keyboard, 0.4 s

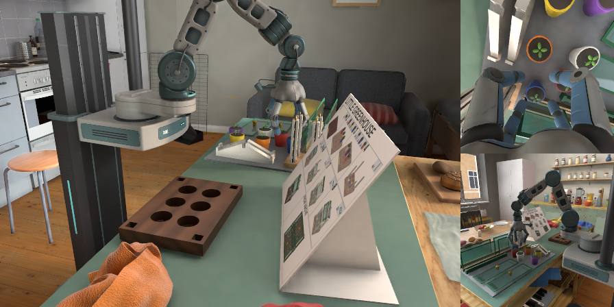R 189 339 1173, 0 100 0, 70 0 72, 69, tips 0 -44 158, 44 0 158, 0 44 158, -44 0 158. Base. Camera 1234, 0 35 94, 100 -1 0

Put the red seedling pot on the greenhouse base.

> a2 r10 w18 e9 x11 thumb 0 7 -2 index -10 0 -2 middle 0 -10 -2 ring 10 0 -2
